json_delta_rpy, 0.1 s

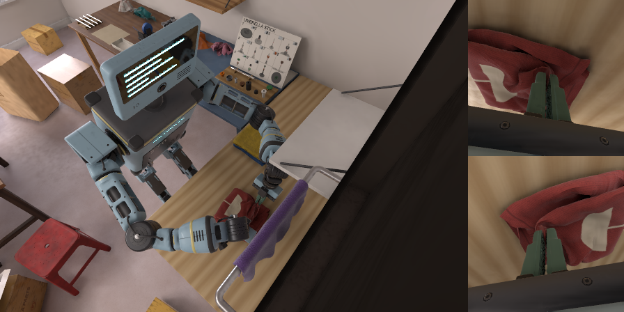R 578 -64 847, -16 33 -93, -99 -8 14, 5. L 559 74 839, -13 -34 -93, 99 -1 -13, 4. Base. Camera 813 -345 1854, -39 43 -81, 77 63 -4

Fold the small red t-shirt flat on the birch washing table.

{"right": {"position": {"x": 1.0, "y": 0.2, "z": -9.9}, "rotation": {"roll": -0.1, "pitch": 2.4, "yaw": 1.1}, "grip": 0.06}, "left": {"position": {"x": 1.1, "y": 0.7, "z": -7.5}, "rotation": {"roll": 0.1, "pitch": 2.3, "yaw": -0.8}, "grip": 0.00}}
